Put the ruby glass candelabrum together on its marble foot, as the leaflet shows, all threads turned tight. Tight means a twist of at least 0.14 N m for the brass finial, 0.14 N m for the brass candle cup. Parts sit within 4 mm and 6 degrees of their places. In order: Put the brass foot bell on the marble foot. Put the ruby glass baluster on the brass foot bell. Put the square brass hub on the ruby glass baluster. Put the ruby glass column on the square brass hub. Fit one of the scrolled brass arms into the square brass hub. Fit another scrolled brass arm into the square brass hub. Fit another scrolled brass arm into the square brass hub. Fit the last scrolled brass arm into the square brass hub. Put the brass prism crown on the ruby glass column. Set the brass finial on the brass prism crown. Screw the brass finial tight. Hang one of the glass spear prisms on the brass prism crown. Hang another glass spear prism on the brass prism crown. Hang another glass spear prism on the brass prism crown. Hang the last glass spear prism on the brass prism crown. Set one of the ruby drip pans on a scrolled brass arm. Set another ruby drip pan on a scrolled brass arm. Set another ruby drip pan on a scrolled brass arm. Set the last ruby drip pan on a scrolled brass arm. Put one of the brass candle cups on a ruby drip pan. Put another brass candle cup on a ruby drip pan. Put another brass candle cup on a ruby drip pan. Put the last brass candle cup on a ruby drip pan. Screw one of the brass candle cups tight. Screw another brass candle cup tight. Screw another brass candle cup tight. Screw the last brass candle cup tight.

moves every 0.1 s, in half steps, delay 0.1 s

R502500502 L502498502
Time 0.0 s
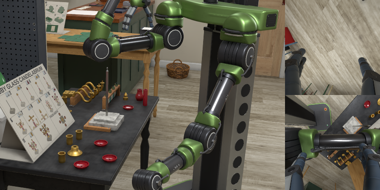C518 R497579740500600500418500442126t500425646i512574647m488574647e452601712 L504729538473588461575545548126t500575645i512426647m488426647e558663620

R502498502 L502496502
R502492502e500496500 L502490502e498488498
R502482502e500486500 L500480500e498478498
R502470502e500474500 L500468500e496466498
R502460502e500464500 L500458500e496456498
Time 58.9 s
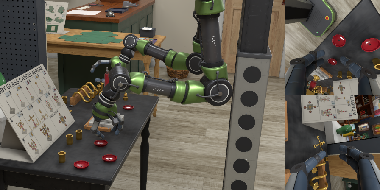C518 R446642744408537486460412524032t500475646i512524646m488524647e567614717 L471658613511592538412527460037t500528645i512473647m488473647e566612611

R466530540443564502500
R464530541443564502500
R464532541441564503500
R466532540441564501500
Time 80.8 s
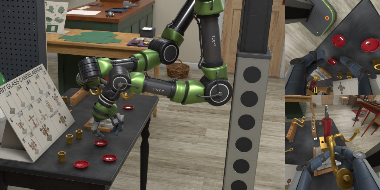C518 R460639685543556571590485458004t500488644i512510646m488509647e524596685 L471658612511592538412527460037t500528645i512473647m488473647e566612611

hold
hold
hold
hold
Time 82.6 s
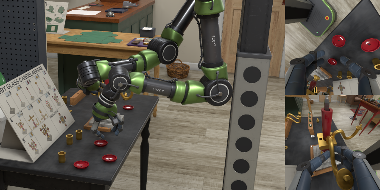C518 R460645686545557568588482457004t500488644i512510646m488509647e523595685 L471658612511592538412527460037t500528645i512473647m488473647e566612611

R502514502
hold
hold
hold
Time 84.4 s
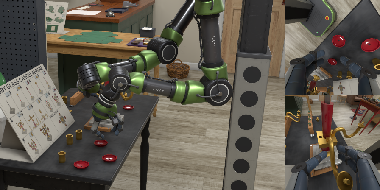C518 R460646686545558568588482457024t500479645i512520646m488520647e523595686 L471658612511592538412527460037t500528645i512473647m488473647e566612611

R500430508494508508500
R494440518484524520500
R486454530473542535500
R478474540465556545500
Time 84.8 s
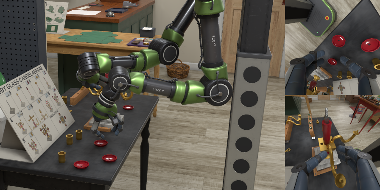C518 R459635687546564561586485451024t500479645i512520646m488520647e523597689 L471658612511592538412527460037t500528645i512473647m488473647e566612611

R476488546460562548500
R473500551460564548500
R473506555459564546500
R474512559461566546500
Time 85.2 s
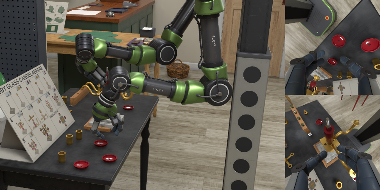C518 R455634693541587529567492426024t500479645i512520646m488520647e523599698 L471658613511592538412527460037t500528645i512473647m488473647e566612611

R479516562463566543500
R482518566464570541500
R485520569464572539500
R487520571465574535500
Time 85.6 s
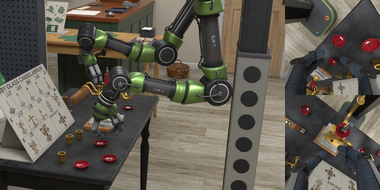C518 R450637703523597496537487408024t500479645i512520646m488520647e527603707 L471658613511592538412527460037t500528645i512473647m488473647e566612611

R489520572464574533500
R491520572465576528500
R493518571465578526500
R493516571464578522500
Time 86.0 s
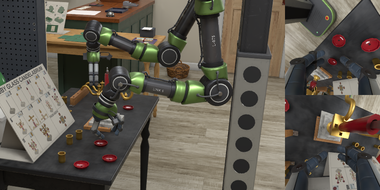C518 R448641714497596471500471404024t500479645i512520646m488520647e533606716 L471658613511592538412527460037t500528645i512473647m488473647e566612611

R495516571464580520500
R493514571465580516500
R495516571464580514500
R493514571462580515500
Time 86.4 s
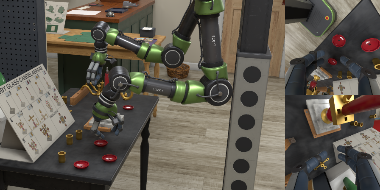C518 R446643725470586459463450421024t500479645i512520646m488520647e539608721 L471658613511592538412527460037t500528645i512473647m488473647e566612611

R496516573462580513500
R494514573460578513500
R494514573459578511500
R494514573459578511500
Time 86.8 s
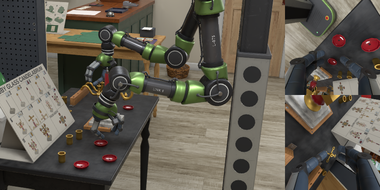C518 R444646737446574460439433457024t500479645i512520646m488520647e544610725 L471658613511592538412527460037t500528645i512473647m488473647e566612611

R492512574459578509500
R492512576457578510500
R492514576455578510500
R493514577455576510500
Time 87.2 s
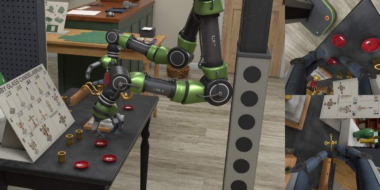C518 R441648750427562473434425504024t500479645i512520646m488520647e548611727 L471658613511592538412527460037t500528645i512473647m488473647e566612611

R490514576455576510500
R491512578455576510500
R491514578453576510500
R493514577454574512500
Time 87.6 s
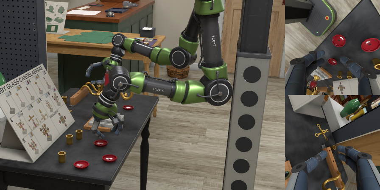C518 R439650763416554493450429549024t500479645i512520646m488520647e550611729 L471658613511592538412527460037t500528645i512473647m488473647e566612611

R493516577452574513500
R493516577452574513500
R493518577450574513500
R492522576450572513500
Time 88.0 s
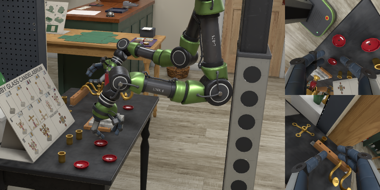C518 R437653777414549515483445582024t500479645i512520646m488520647e551611730 L471658613511592538412527460037t500528645i512473647m488473647e566612611

R493528571450572513500
R494536565447570512500
R494544555449568511500
R496550538461552509500
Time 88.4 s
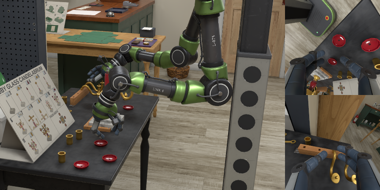C518 R436658789421551534523472593024t500479645i512520646m488520647e550610732 L471658613511592538412527460037t500528645i512473647m488473647e566612611

R499550521477532505500
R502536508491514504500
hold
hold
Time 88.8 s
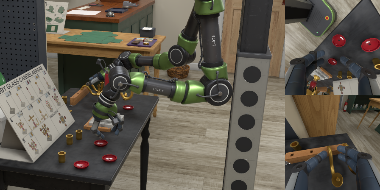C518 R436666793427554541541486590024t500479645i512520646m488520647e548610733 L471658613511592538412527460037t500528645i512473647m488473647e566612611

R502500500500500500500
hold
hold
R502512498
R503526495
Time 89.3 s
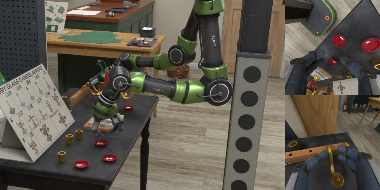C518 R436666793427554542541486590024t500479645i512520646m488520647e548610734 L471658613511592538412527460037t500528645i512473647m488473647e566612611

R503538495
R501540496
R502538498
R502532498
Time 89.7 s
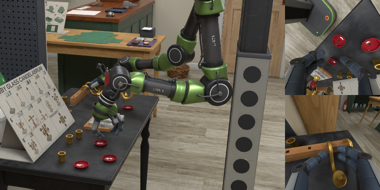C518 R436672793427554541541486590024t500479645i512520646m488520647e546609735 L471658613511592538412527460037t500528645i512473647m488473647e566612611

R502520500
R502510500
hold
hold
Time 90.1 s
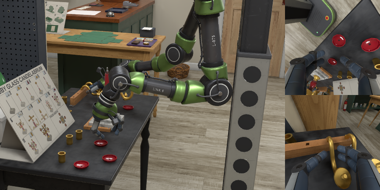C518 R436676793427554541541486590024t500479645i512520646m488520647e545608736 L471658613511592538412527460037t500528645i512473647m488473647e566612611

hold
hold
hold
R502498498
R501498496
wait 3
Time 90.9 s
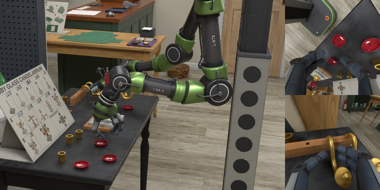C518 R436676792427554541541486590024t500479645i512520646m488520647e546609736 L471658613511592538412527460037t500528645i512473647m488473647e566612611

Rt500503501i500497501m500495500 Lt500496500i500505500m500505500
Rt500504501i500496501m500494500 Lt500495500m500506500
R502496500i500496500 Li500506500
Rt500505500i500494500m500494500 Li500502499m500502499
Rt500506500i500494500m500494500 Lt500493498i500506498m500506498
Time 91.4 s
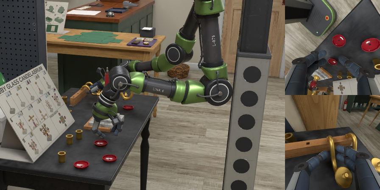C518 R436676792427554541541486590017t500482646i512517647m488515647e546609735 L471658613511592538412527460028t500523645i512478647m488478647e566612611

Rt500506500m500494500 Lt500498499i500502499m500503499
Rt500506500i500494500m500497500 Lt500494498i500505499m500506499
Rt500502499i500498499m500498499 Lt500502501i500498501m500498501
Rt500507497i500494498m500493497 Li500498501
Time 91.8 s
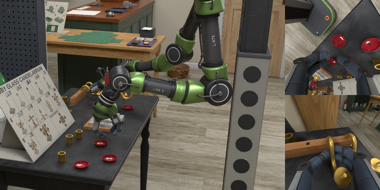C518 R436676792427554541541486590008t500487646i512512648m488512648e546609735 L471658613511592538412527460019t500518644i512482645m488483645e566612611

Rt500513494i500489495m500488495
R500496500t500518491i500486493m500485493 L499496496502496500500t500502501
R502482500 L492484483508480500500
R502466500 L485468469516460500500
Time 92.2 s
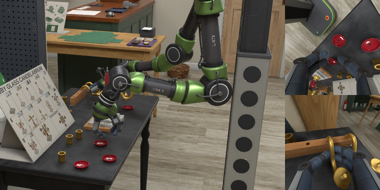C518 R435676792427554541541486590005t500489645i512511646m488510647e546609735 L471658612510591539414527458025t500521645i512480646m488480646e566612611

R503452497m500486494 L479454453523438501500
R504446491502498500500 L475446444529426502500
R505444468502488500500 L474442440531418503500
R505444441502476502500 L474440438532416505500
